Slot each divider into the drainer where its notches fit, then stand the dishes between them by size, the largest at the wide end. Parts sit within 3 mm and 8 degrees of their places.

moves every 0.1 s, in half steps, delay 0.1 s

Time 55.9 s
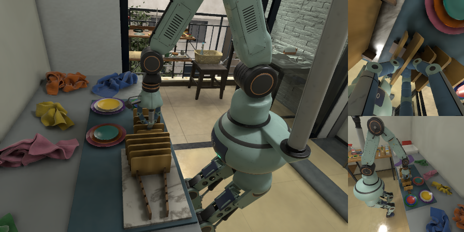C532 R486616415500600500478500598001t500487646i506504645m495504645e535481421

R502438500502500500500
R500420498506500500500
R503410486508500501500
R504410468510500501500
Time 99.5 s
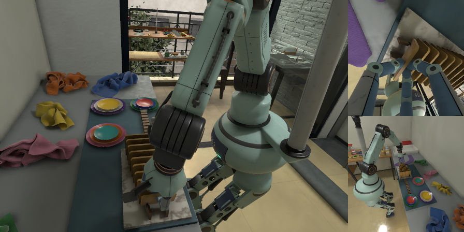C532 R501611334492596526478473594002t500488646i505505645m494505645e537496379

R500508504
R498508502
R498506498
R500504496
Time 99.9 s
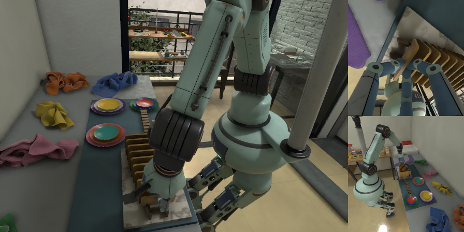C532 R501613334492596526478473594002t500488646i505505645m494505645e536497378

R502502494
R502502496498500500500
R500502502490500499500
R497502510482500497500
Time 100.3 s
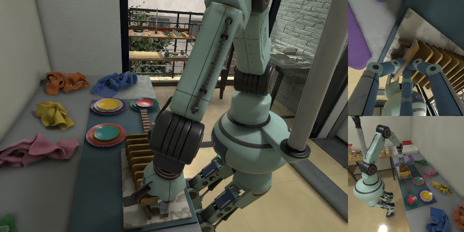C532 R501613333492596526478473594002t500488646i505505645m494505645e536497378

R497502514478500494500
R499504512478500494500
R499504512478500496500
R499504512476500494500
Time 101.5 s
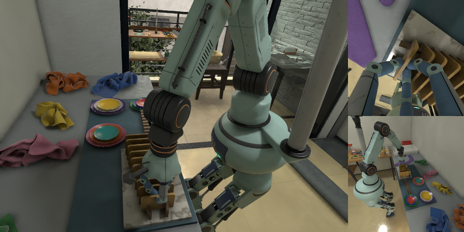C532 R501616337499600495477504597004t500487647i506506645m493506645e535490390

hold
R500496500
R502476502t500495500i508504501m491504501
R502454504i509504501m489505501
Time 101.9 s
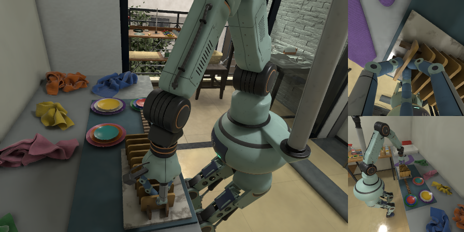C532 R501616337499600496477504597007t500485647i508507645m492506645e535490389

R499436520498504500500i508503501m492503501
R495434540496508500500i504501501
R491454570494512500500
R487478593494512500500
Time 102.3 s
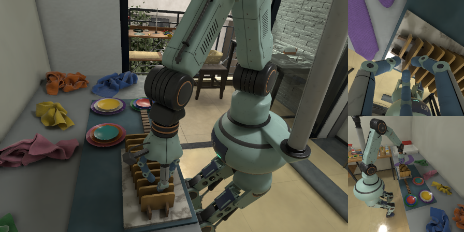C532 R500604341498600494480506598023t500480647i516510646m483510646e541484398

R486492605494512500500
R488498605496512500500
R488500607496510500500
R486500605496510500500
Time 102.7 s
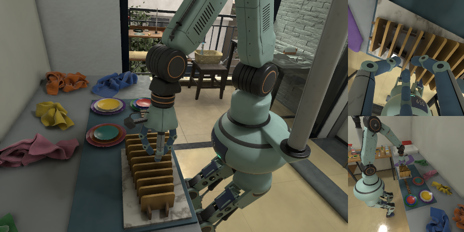C532 R497601360498599489488511599024t500480647i517510646m483510646e546478411

R486500605496510500500
R486502605496510502500
R488502605498510502500
R488500603498510500500
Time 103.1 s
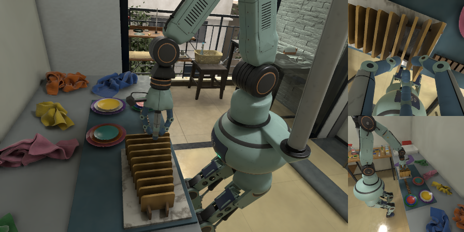C532 R494601383497599485496515599024t500480647i517510646m483510646e551475420

R486500605496510500500
R486500605496510500500
R486500607496512500500
R486502605498512500500
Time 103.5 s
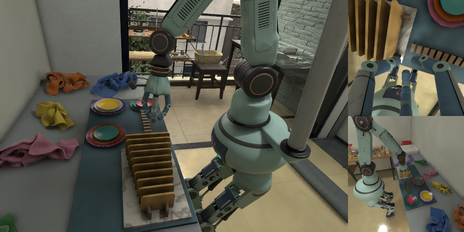C532 R491601409495598481504520598024t500480647i517510646m483510646e552474424

R486502603498510500500
R486500603496510500500
R484500605496510500500
R484502607496510500500
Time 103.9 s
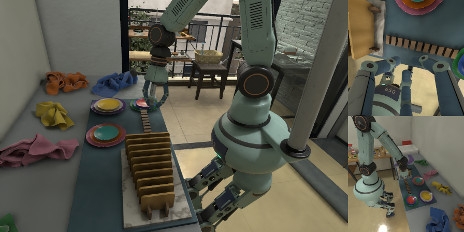C532 R488601432493597477513523596024t500480647i517510646m483510646e548475429

R486502605496510498500
R486500605498510498500
R486500607498510500500
R486502605496510500500
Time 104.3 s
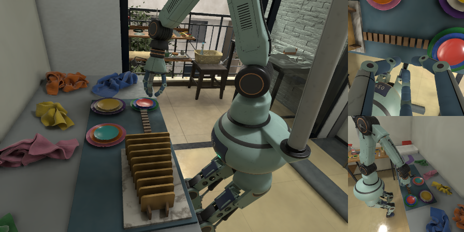C532 R485601453492596474519527594024t500480647i517510646m483510646e541479438

R486506605496512500500
R485514601496512500500
R487536589494512502500
R491560572494514502500
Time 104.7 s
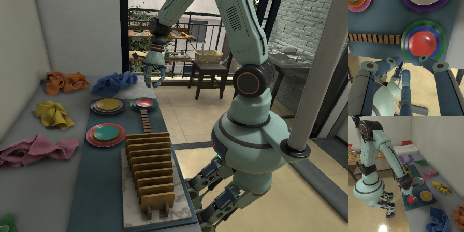C532 R481602479490595471528531591024t500480647i517510646m483510646e534485451

R495566544496512500500
R497560518498508500500
R500536502
hold
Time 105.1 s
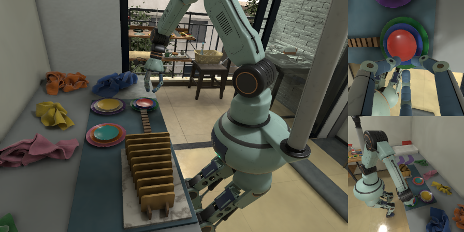C532 R480615490487594468535535587024t500480647i517510646m483510646e527494463

hold
hold
R494518504
R490536503
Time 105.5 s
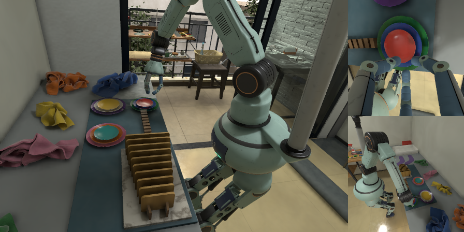C532 R480617489487594468536534587024t500480647i517510646m483510646e526494463

R488536497
R491526487
R491518479
R490512475
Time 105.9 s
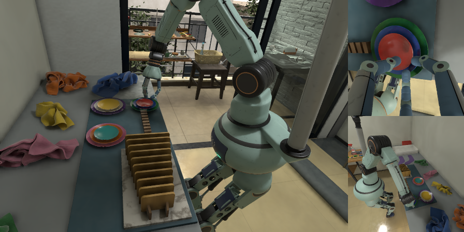C532 R478623489487594468536535587024t500480647i517510646m483510646e523498466

R488510473
R488506473
R490504471
R490502473
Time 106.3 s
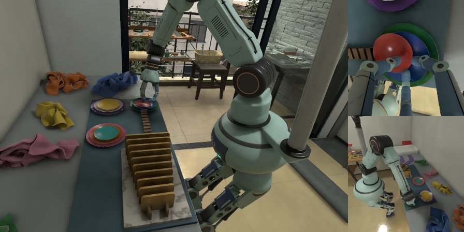C532 R475626483487594468536534587023t500480647i517510646m483510646e521499463

R493500485i501500500
R498498498
R502492504
R502486504
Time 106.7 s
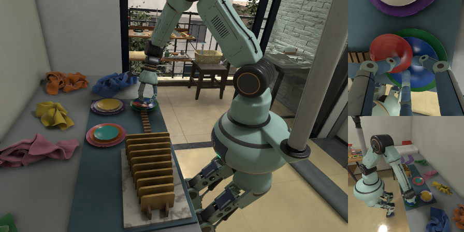C532 R474626480487594468536534587024t500480647i517510646m483510646e520498461

R502480502
R500476500
R500482500
hold
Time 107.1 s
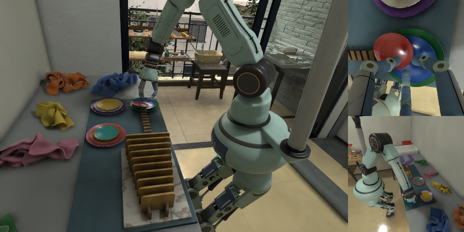C532 R474622480487594468536534587024t500480647i518510646m483510646e522496460

hold
hold
R495492490515500493500
R492484477529500488500
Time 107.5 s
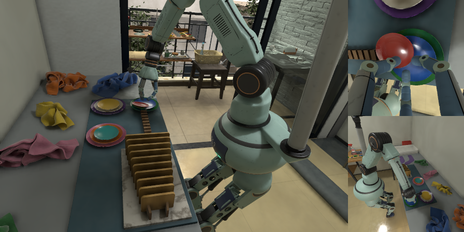C532 R474621480488594469536533587024t500480647i518510646m483510646e522496460

R490482471537500485500
R488484473537500485500i499500500
R488484475535500485500
R490486477535500485500
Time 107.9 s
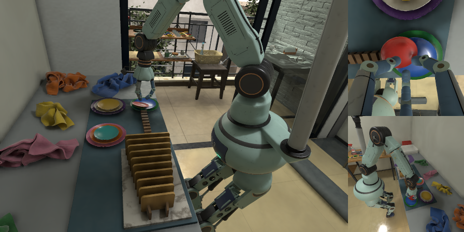C532 R472618475497600492538508592024t500480647i518510646m483510646e523491448

R490488477535500487500
R488488475535500487500
R486488469535500485500
R483488463535500485500
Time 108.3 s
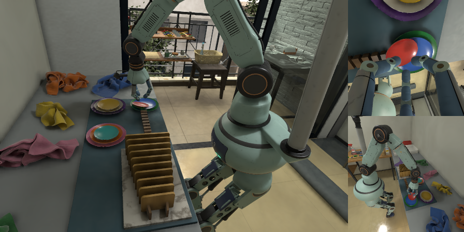C532 R470615470509597522537476590024t500480647i517510646m483510646e522490438

R483492465537500487500
R486500469537500487500
R486506469535502485500
R486512471531502486500
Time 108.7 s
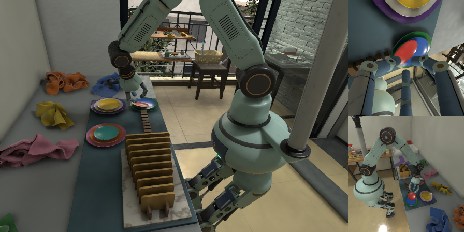C532 R467613463519586547532449580024t500480647i517510646m483510646e516494429

R491526481523500492500
R497538492514498495500
R500528498
hold
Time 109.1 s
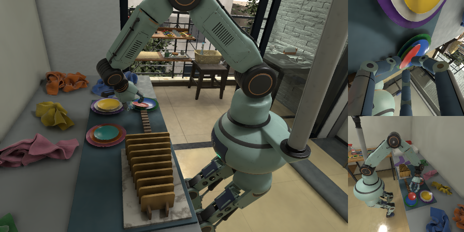C532 R466619460524577560529436571024t500480647i517510646m483510646e507503424

hold
hold
R506508506
R511518513500502500500
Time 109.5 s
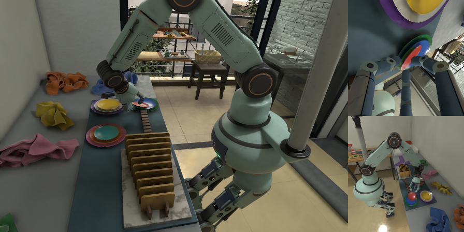C532 R466619460524577560529436571024t500480647i517510646m483510646e507504424

R513520515
R509516515t500505500i496497500m504498500
R503510510
R502506504t500505500i496497500m504498500
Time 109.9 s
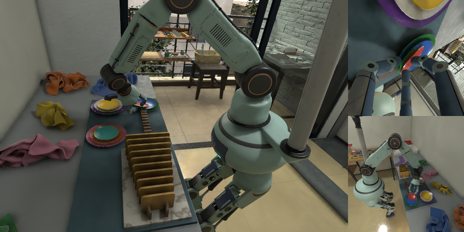C532 R468623463524577559530436571020t500483647i515509647m484509647e505505425

Rt500505500i496498500m504497500
R500500500t500505500i496498500m504497500
Rt500505500i496498500m504497500
Rt500500499i495497500m505497500
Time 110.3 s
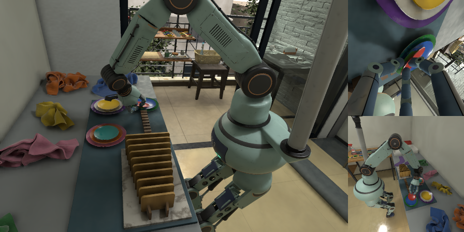C532 R468624463524577559530436571010t500488647i511507647m488507647e505505425

Rt500499499m505497499
Ri495496499m506496499
Rt500501500i497498499m504497499
Rt500508496i491494494m508495494
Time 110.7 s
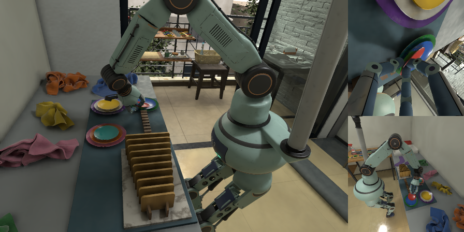C532 R468624463524577559530436571005t500486647i507505647m492505647e505505425

Rt500515493i484491488m516491488
Rt500518490i479488484m520488484
hold
Rm519489486
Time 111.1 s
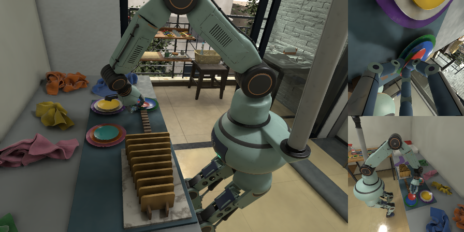C532 R468624463524577559530436571000t500489646i505503646m495503645e505505425

hold
hold
R500482500
R500462498
R505440486492496501500
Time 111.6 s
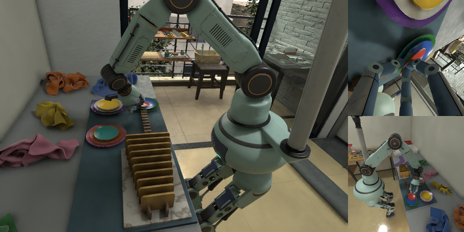C532 R468622463524577559530436571000t500489646i505504646m495503645e506504425

R510422473484494501500
R513412461478492502500
R513412453474490502500
R514414445470490502500
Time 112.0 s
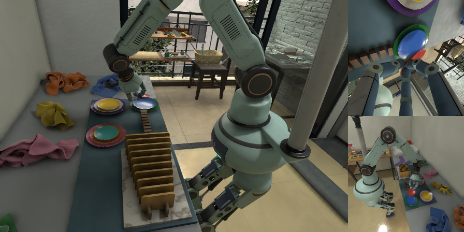C532 R470606458520583552527444578000t500489646i505504646m495503645e518492425

R517420437468490502500
R520434425466488501500
R522448415466488501500
R525468410466490501500
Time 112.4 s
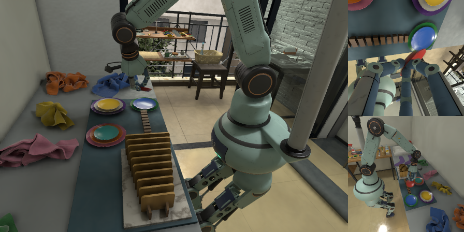C532 R473590443515593533520465591000t500489646i505503646m495503645e535481424

R525484404466490501500
R525496404468490502500
R525500400470490502500
R526502398468490502500
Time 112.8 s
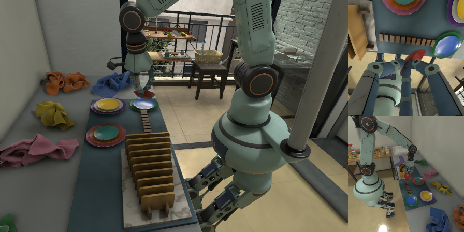C532 R478585425512598513514485598000t500489646i505504646m495503645e545476423

R525500400468490502500
R525502400468490502500
R525502400468490502500
R525502402468490502500
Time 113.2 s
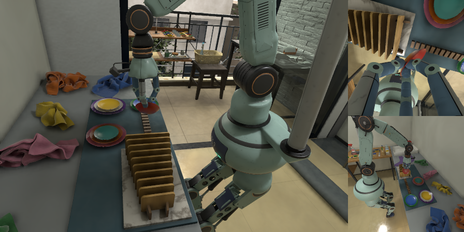C532 R485585399509599489505511599000t500489646i505504646m495503645e550475422

R525502402468490502500
R525504400468490502500
R523506399468490502500
R525510400468488502500
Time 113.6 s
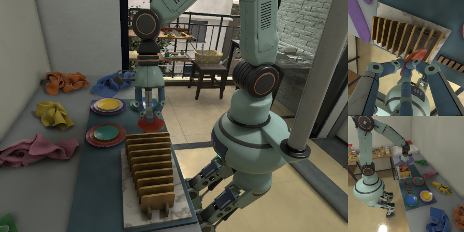C532 R490585380510595470497530595000t500489646i505504646m495503645e551475421

R525514400468488502500
R525518400468490502500
R523520405470490502500
R520518421474492502500
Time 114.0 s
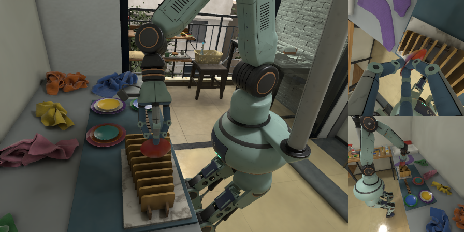C532 R496587355512585448488553584000t500489646i505504646m495503645e547476417

R515516439480494503500
R508510467488498501500
hold
hold
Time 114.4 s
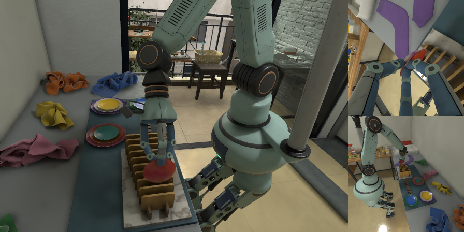C532 R500590341513577437483564575000t500489646i505504646m495503645e543479413

R500500500
R500504498
R500518498502498504500
R498536498501496508500
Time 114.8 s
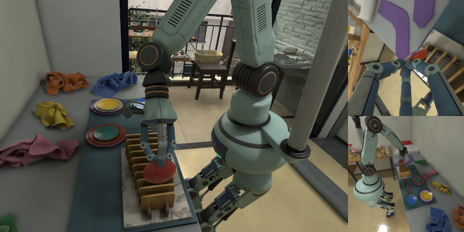C532 R500590341513576437484565574000t500489646i505504646m495503645e542479413

R498546498
R500546498502500502500
R500540496506500502500
R503532492510500503500
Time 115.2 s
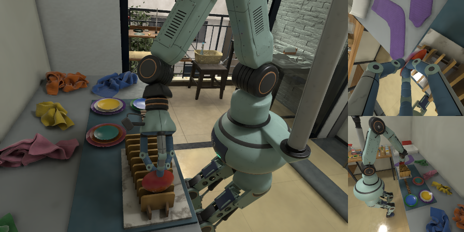C532 R499599341512577438480563575000t500489646i505504646m495503645e537482409

R500524494508502503500
R500520498504500500500
R500512500502500500500
hold
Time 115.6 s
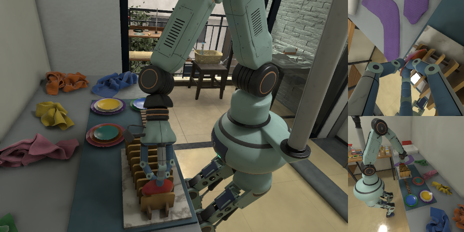C532 R500605340510581442479559578000t500489646i505504646m495503645e534484406

hold
R500500498
Rt500510494i488493490m512493491
R500500498t500499499i501500498m499501498
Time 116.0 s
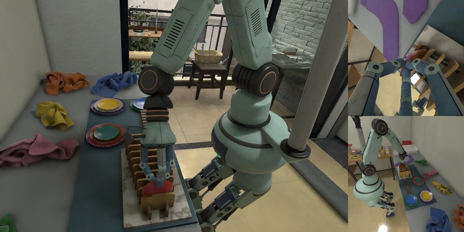C532 R500606340510581442479559578000t500489646i505503646m495503645e534484406

Rt500492501i511506501m489506501
Rt500491501i511506502m488506502
R500498502t500492501i510505502
R500492506t500497500
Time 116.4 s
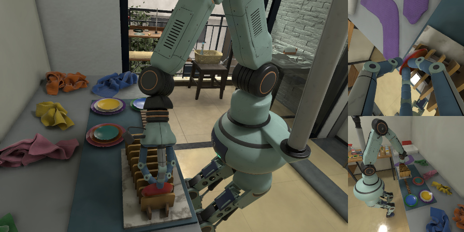C532 R500606339510581442479559578016t500482646i513508646m487508646e534484406

R499486512i502501500
R497474518t500501500
R497468520
R499478512
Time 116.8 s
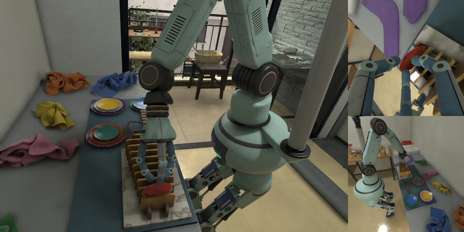C532 R499602342510581442479559578024t500479647i518510647m483510647e537482408

hold
R500500500
hold
hold
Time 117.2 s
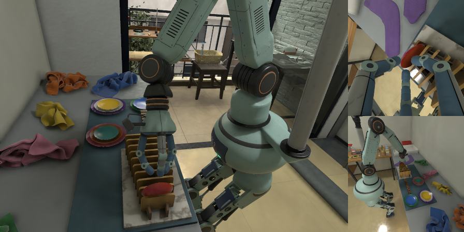C532 R499600343510581442479559578024t500480647i518510647m483510647e539481410

hold
R489500517502500500500
R473500538504502500500
R459498561506502500500
R448498576508502501500
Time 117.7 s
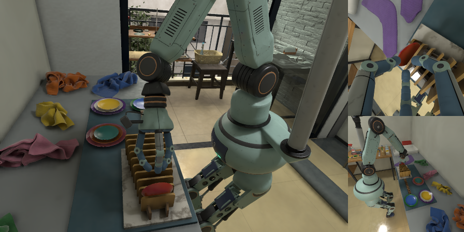C532 R498600346510581443479558579024t500480647i518510647m482510647e538481411

R446500582508502501500
R444502586508502501500
R444500586510504501500
R444500586510504501500
